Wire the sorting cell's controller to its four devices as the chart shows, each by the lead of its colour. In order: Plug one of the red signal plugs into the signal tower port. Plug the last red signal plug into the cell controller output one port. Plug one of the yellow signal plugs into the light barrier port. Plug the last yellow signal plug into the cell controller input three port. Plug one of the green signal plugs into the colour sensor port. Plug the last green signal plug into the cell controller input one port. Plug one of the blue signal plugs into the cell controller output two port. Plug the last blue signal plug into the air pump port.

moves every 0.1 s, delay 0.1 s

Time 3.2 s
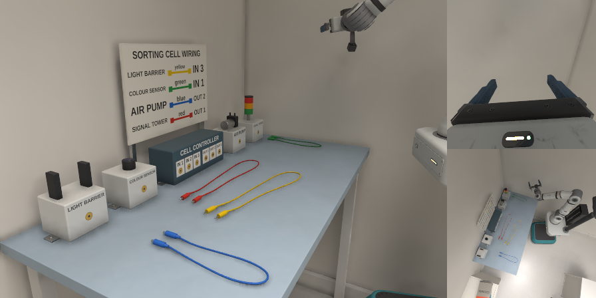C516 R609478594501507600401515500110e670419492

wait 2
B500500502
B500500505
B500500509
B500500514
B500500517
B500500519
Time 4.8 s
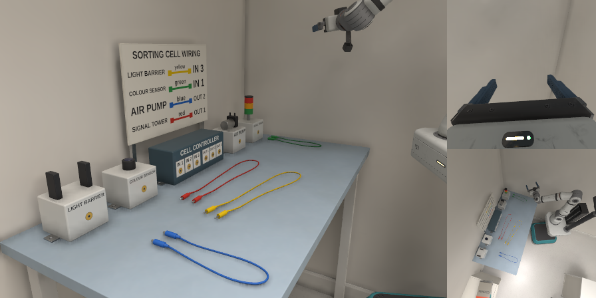C516 R598478585491507599402515490110e669419490

B500501524
B500501522
B500501520
B500501518
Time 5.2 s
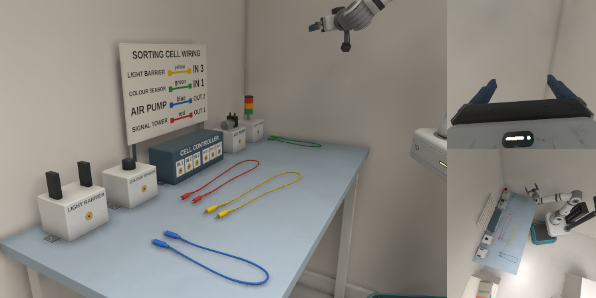C516 R594478581487507599402515486110e668419490

B500501515
B500501512
hold
hold
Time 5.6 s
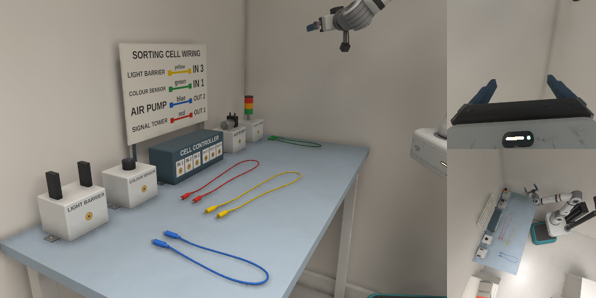C516 R592478579485507599403515484110e668419489

hold
B500500500
hold
hold
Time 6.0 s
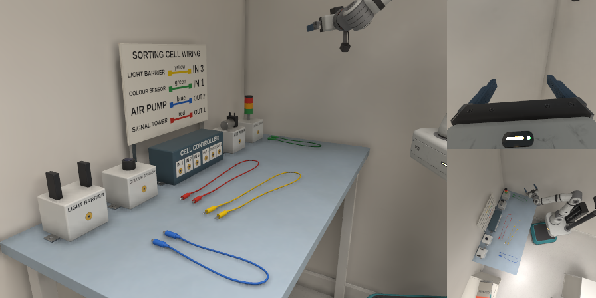C516 R592478579484507599403515484110e668419489

hold
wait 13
B501500501
hold
hold
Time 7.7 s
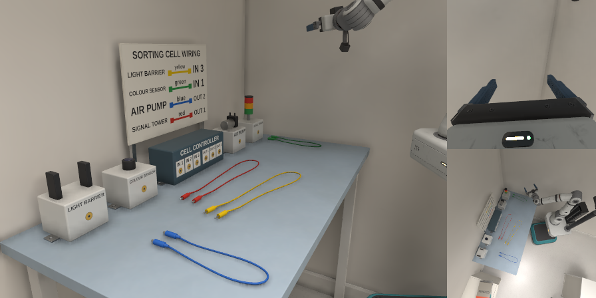C516 R591478579484507599403515484110e668419489

hold
hold
hold
B500500500
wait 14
B501500500
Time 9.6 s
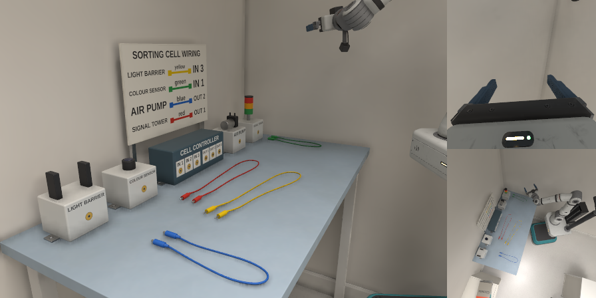C516 R591478579484507599403515484110e668419489

B508500500
B518500500
B527500500
B530500500
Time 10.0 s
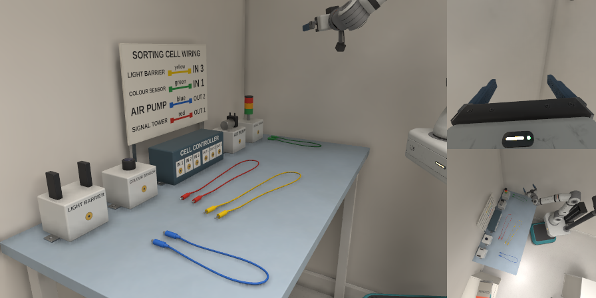C516 R586478579484507599403515483110e664419489

B525500500
B514500500
B506500504
B504500513
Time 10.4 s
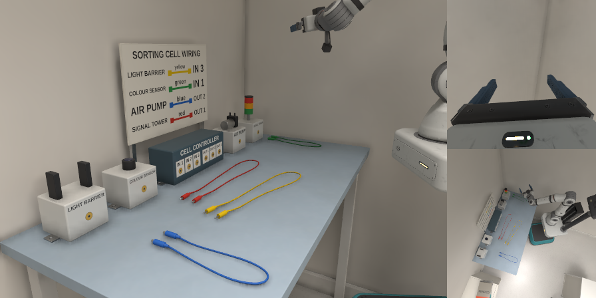C516 R577478580484507599403515483110e655419490

B506500527
R498501499 B509500541
R499500499 B512500555
B514501569
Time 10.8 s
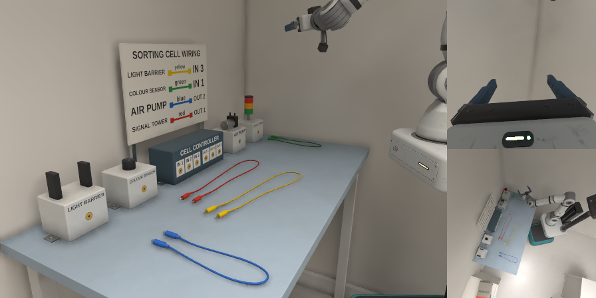C516 R569478574479507598404515478110e652419489

R499500499 B517502583
B518502593
B520502601
R500500500 B520503606
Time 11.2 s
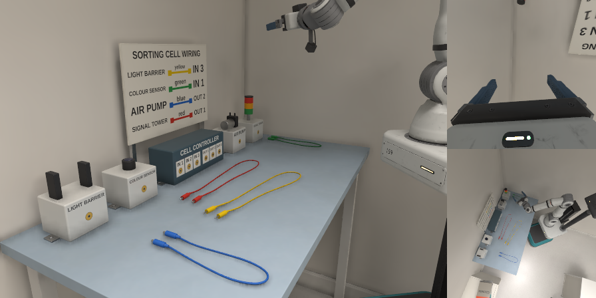C516 R549478554463507592409515462110e645419485

R499500499500499500500 B521504611
R499500498 B520504610
B519505606
B520509597
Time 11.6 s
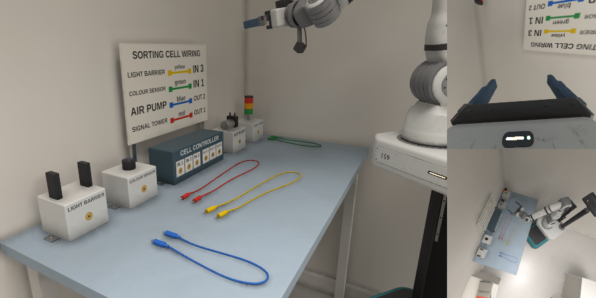C516 R526478522440507580422515440110e637419479

B519508586
R500500500 B515506576
B513509563
R501499499 B512511545
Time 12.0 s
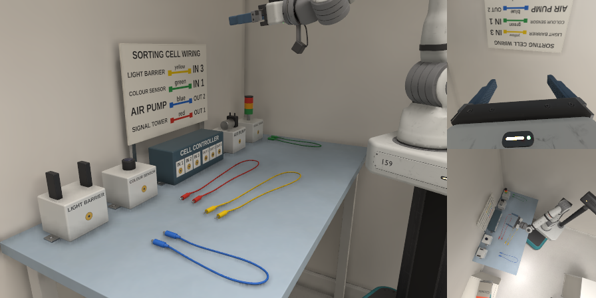C516 R514478488423507563438515423110e632419471

B507509533
R500500507 B504510526
R501500503500501500500 B502512511
R500500497
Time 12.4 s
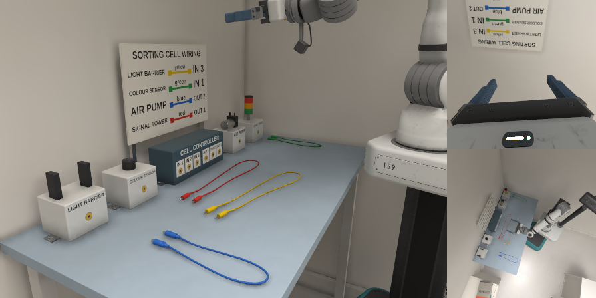C516 R511478473418507557445515418110e629419466

hold
hold
R500500499
hold
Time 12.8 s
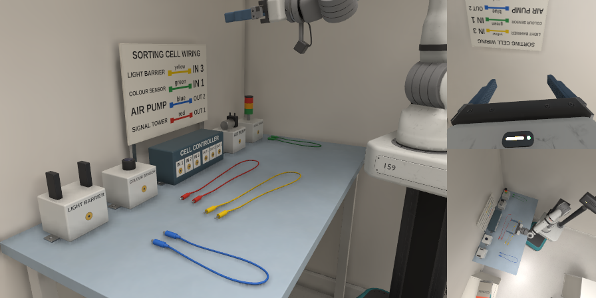C516 R510478472418507557444515418110e628419465

hold
hold
hold
hold
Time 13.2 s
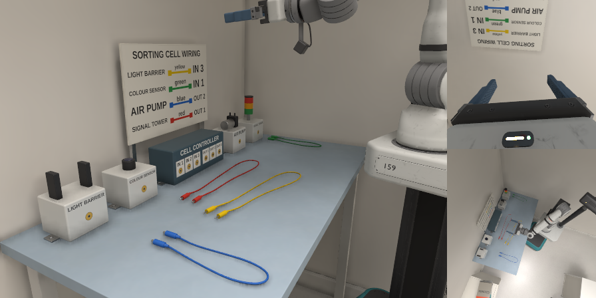C516 R510478472418507557444516418110e628419465

R499501500499500500460 B500500500
R494508500496499499460
R487518499492499498460
R481530502485498496460
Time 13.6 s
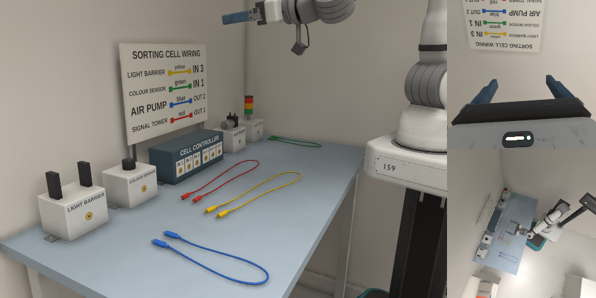C516 R508480471418510556445513417100e627419465

R476540502480498495460
R473548500476498494460
R473553499473499493460
R476555501471501493465
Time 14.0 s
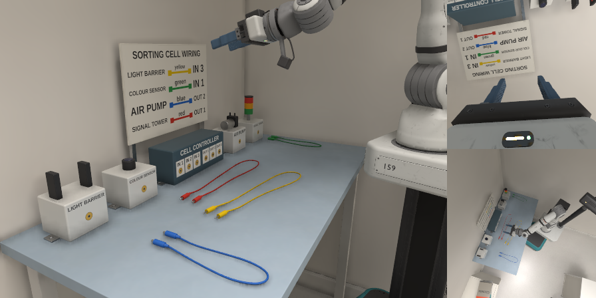C516 R498498472418532547447491415064e617420463

R478556500470503492500
R480557499468504491500
R483556499467505491500
R486554500467507491500
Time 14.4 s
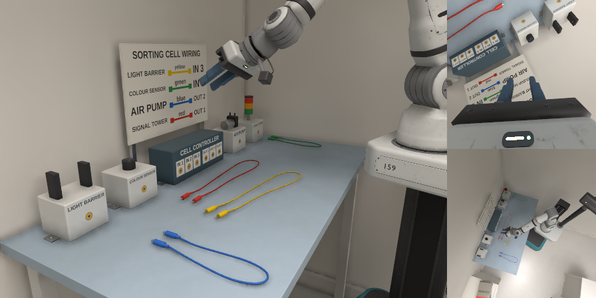C516 R489522473425559530441461429034e602424463

R488551499467508491500
R490547499468509491500
R492543499469510491500
R494540499469511490500
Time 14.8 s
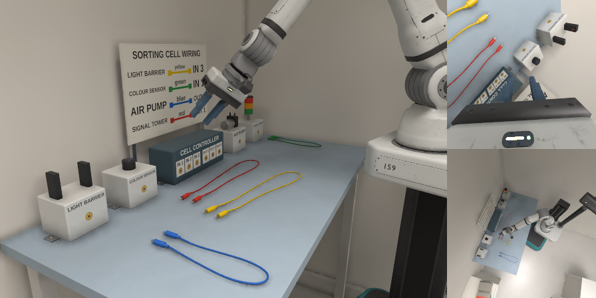C516 R484544472437578505427443462034e587431467

R496538500469511489500
R497536501469511488500
R497533501469512489500
R497530502469512489500
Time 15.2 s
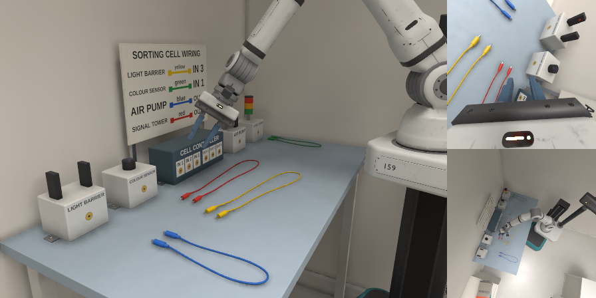C516 R482560472449583477415448501034e573440475

R497528504470512488500
R498527507470512487500
R498526509470512487500
R496527512472510488500
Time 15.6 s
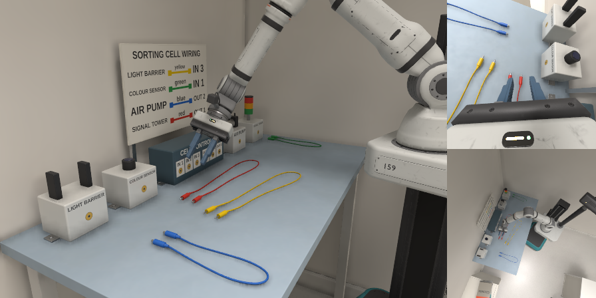C516 R481572474457575450411473536034e562453486

R494529514475509489500
R494526513483506493500
R494520509491503497500
R496511504497501499500
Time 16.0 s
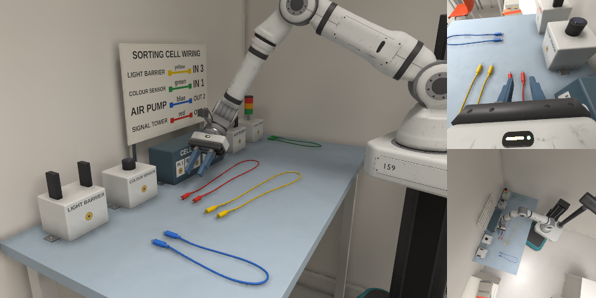C516 R478584480460563433413499550034e553470498

hold
hold
hold
hold
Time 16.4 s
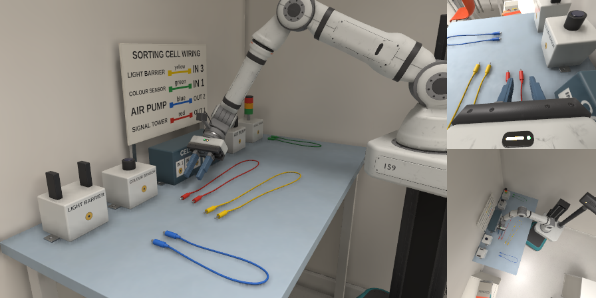C516 R478586480460562432414500551034e551474500

R496502493502500499500
R492505485503500498500
R489512478504500498500
R488518477504500498500
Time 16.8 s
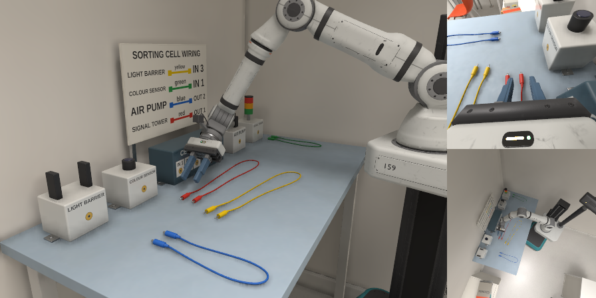C516 R475587476461564434414500550034e550474497

R491519483
R495517491
R498514496
R498511497
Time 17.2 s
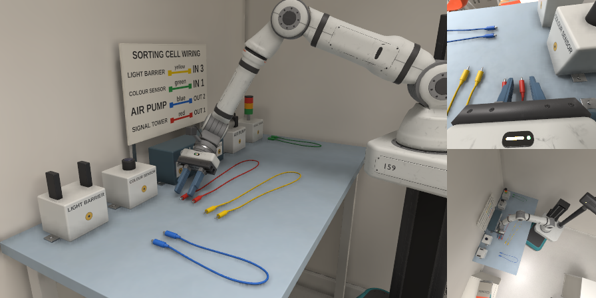C516 R472595470463567436414500550034e546479493

R499506498
hold
R500503499500500499467
hold
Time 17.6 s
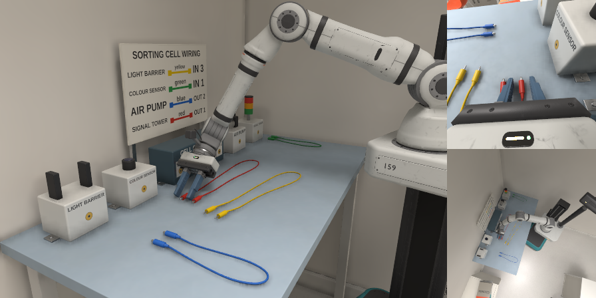C516 R472596470462567436414500550034e545481492

hold
hold
hold
hold
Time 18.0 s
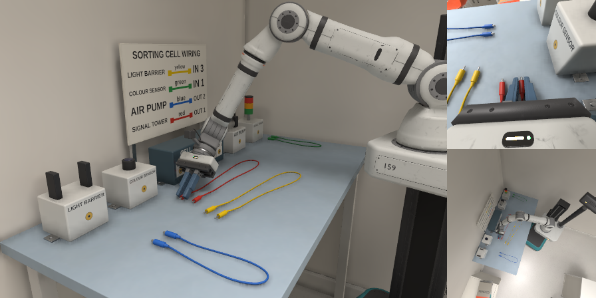C516 R471596470462567436414500551011e545481492

hold
hold
R502492499
R503482503500501500500
R509478518500505500500
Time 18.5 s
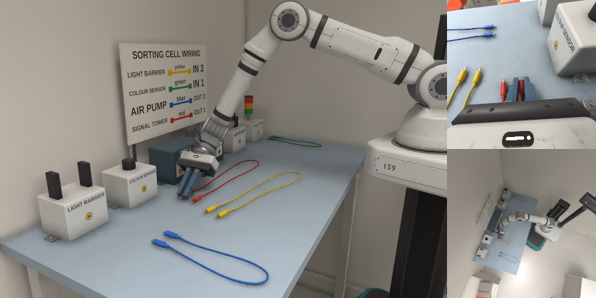C516 R472594470462567436414500551011e545480492

R517482534500510500500
R522490544500513500500
R524496547500514500500
R525500548500514500500
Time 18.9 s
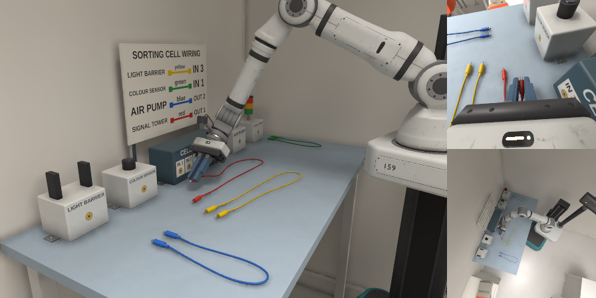C516 R479588484453567442423500563011e552471498

R526500549501514499500
R526499548501515499500
R526499548500515499500
R526500548500515500500
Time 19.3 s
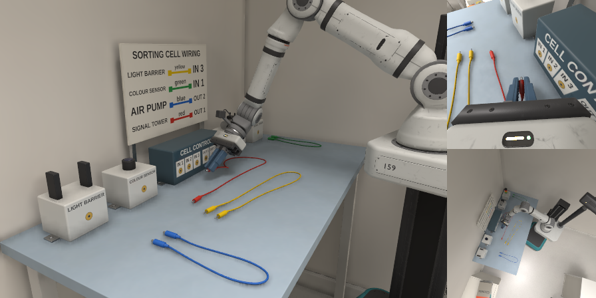C516 R490588505442567454438500579011e560466509

R525499548500514500500
R525499548500514499500
R525500548500515499500
R526500548501515500500
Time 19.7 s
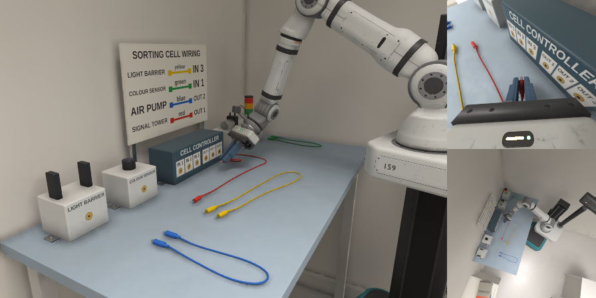C516 R501588526434567467456500590011e568464519

R526499548501515500500
R526499548500515499500
R525499548500514499500
R525499548500514500500
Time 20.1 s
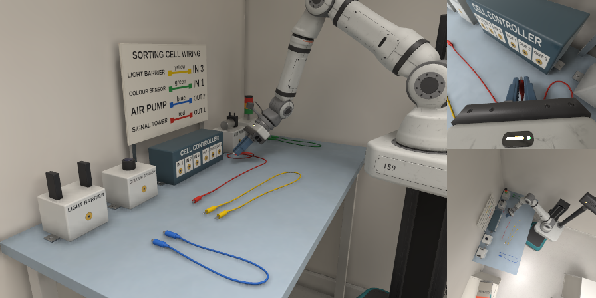C516 R512587546429568483477500597011e577462528

R526499549500515500500
R526500549500515499500
R526500548501515499500
R526499548501515499500
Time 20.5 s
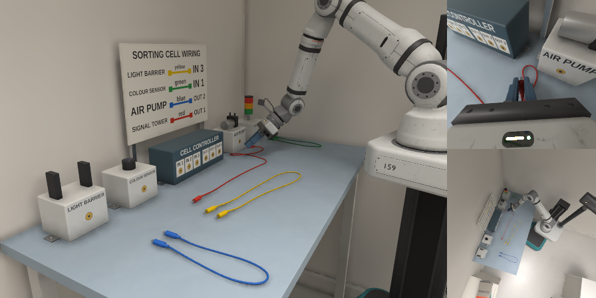C516 R524587567427568498498501600011e586463535

R526499548500515500500
R526499549500515500500
R526500549500515499500
R525499548500514499500
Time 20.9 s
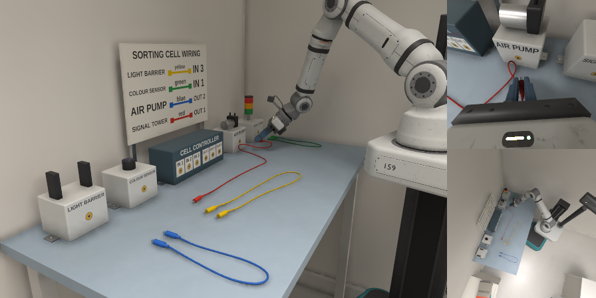C516 R535587588428568514520500598011e595464541

R526499548501514500500
R526499548501515500500
R525501547500515499500
R519506543500513499500
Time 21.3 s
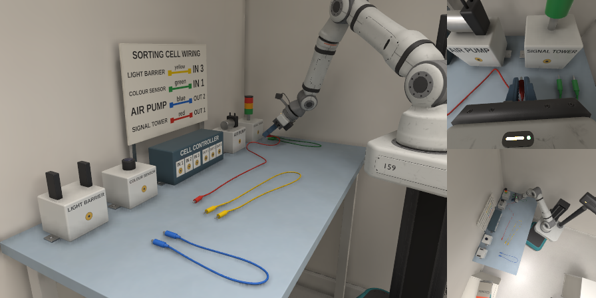C516 R546587609433569529540500592011e602466547

R511513537500510500500
R502517525500506500500
R495517514500503500500
R495511505
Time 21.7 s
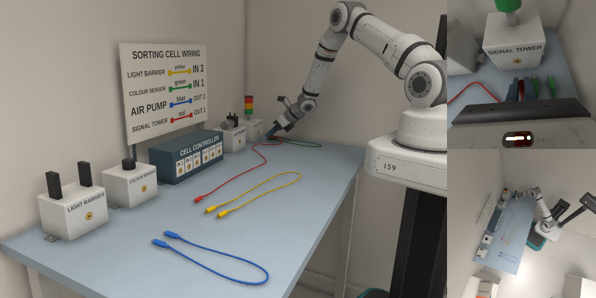C516 R550592622438569536551501586011e604473552

hold
hold
hold
hold
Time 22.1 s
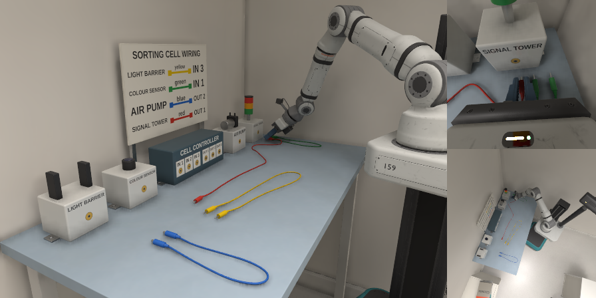C516 R549594623438569537552500586011e602476553

R498504497502499501500
R496507495503498503510
R497506496502499502508
hold
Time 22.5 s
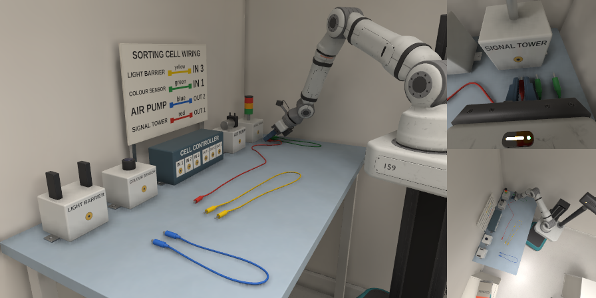C516 R548596622436567538550499586011e602478553

hold
R500500499500500501500
R505499497501500503500
R509499495502500504500
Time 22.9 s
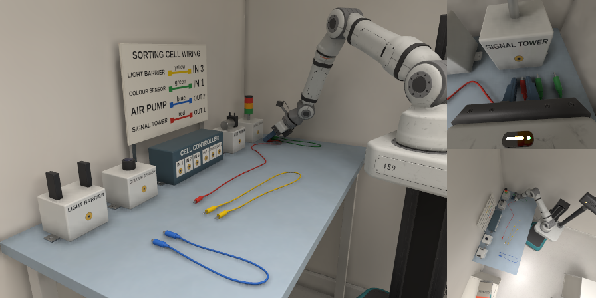C516 R548596621435566538550500586019e602478553

R507499496502500503500
hold
hold
hold
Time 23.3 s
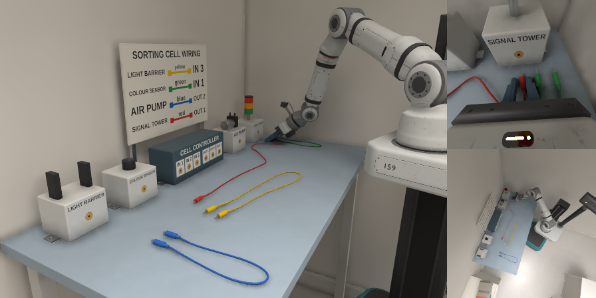C516 R550596620433563540551500586019e604478554

hold
hold
R500500500500500500481
hold
hold
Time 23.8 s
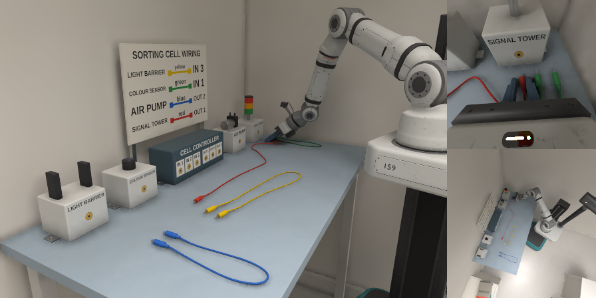C516 R550596620433563540550500586017e604478554

hold
hold
hold
R499492501
R497485501
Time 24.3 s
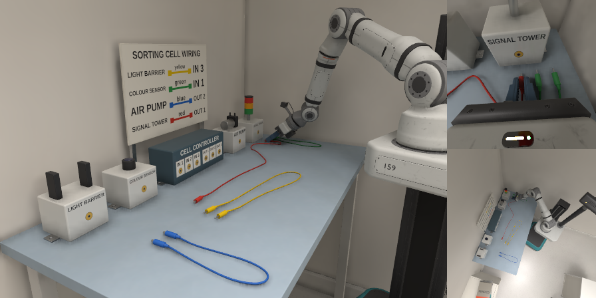C516 R550596620433563540550500586011e604478554

R493483503
R491487504
R493493504
hold
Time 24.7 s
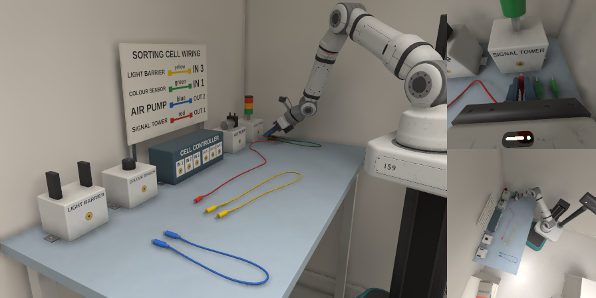C516 R548590621433563539550500586011e603474552

hold
hold
R497497501
R495495502
R494495503
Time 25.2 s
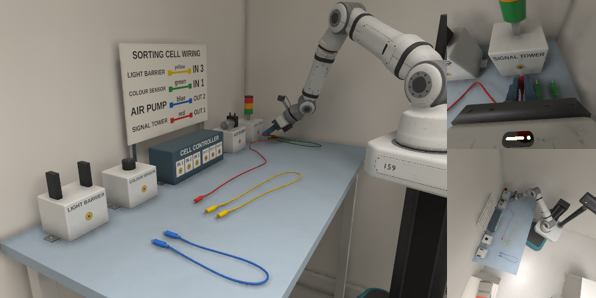C516 R547589622433563540551500586011e603474552

R494497503
R494498504
R494499504
R493500504
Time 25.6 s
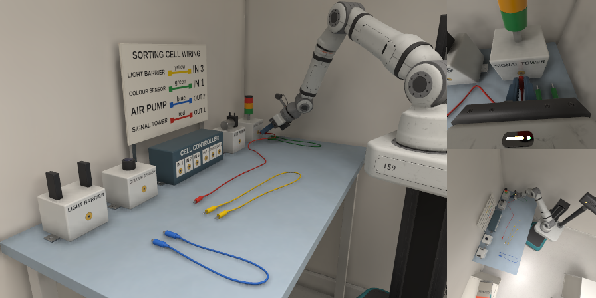C516 R544588624433563540551500586011e602474551

R491500505
R489500506
R487500507
hold
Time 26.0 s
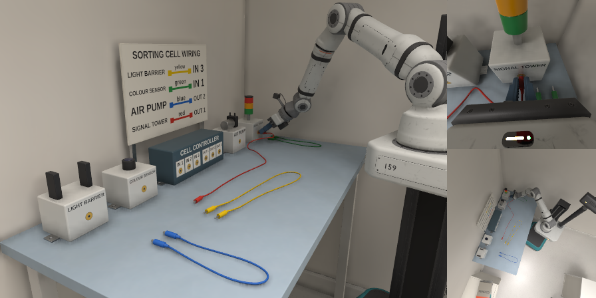C516 R542588625433564539551500586011e601475551

R491500505
hold
hold
R496500502
R501500500
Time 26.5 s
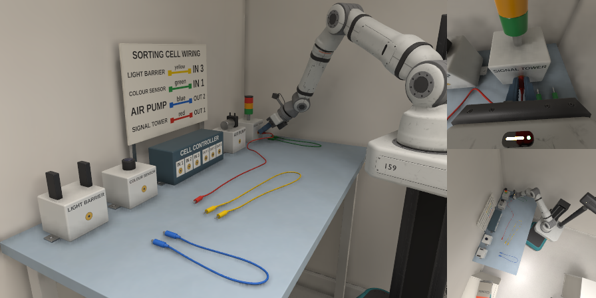C516 R542588625434564539551500586011e600475551

R502500499
hold
hold
R502500499500500500513
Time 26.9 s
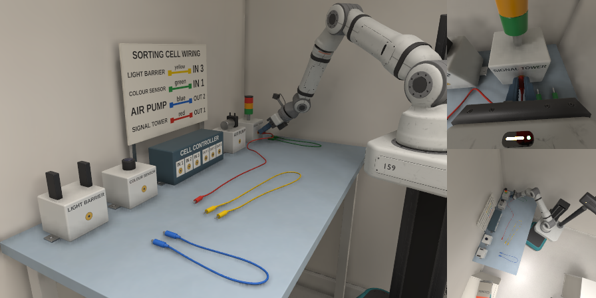C516 R542588625433563540550500586011e601475551

hold
hold
hold
hold
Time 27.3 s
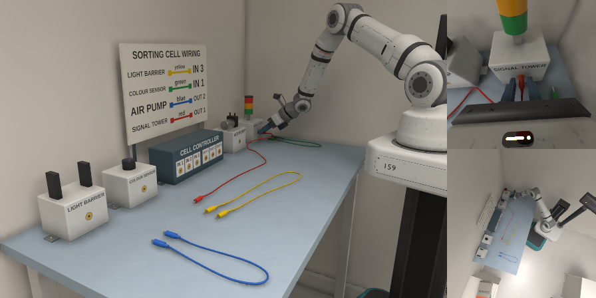C516 R543588625433563540551500586024e601475551

hold
R501494499
R504485497
R503480488500497500510
R497483474500493500500
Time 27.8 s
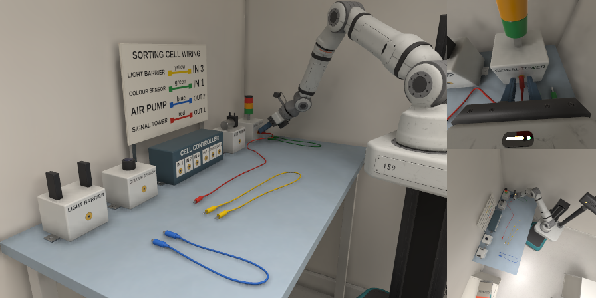C516 R543585624433563540550500586024e602472550

R489489462500488500500
R483495455500485500500
R481499451500484500500
R479501449500483500500
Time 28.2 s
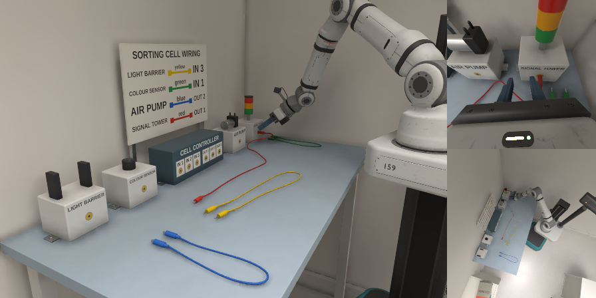C516 R540580610428563529537499593034e601465546

R479501449499483500500
R480500450499483500500
R480500450500483500500
R480500450500483500500
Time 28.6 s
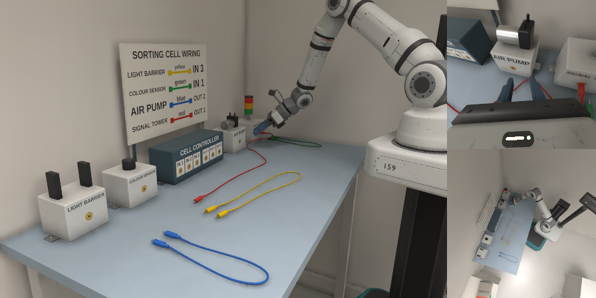C516 R531580588423563510513500599034e596462541

R479501450500483500500
R480501450499483501500
R480501450499483500500
R480500450500483500500
